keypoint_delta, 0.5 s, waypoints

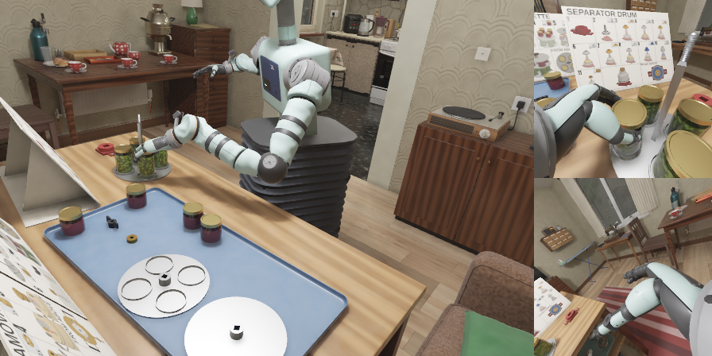R -263 384 1736, -46 29 -84, -85 11 51, 81, tips 13 -10 103, 18 89 104, 3 90 105. L -360 522 1133, -48 71 51, 73 1 68, 46, tips 13 -10 105, 17 -67 105, 3 -69 106. Base. Camera 607, 4 45 89, 100 -8 0

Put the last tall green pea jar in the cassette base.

R500500500500500500500499500 L500512500497500497503500503t500500500i500499500 B500499499
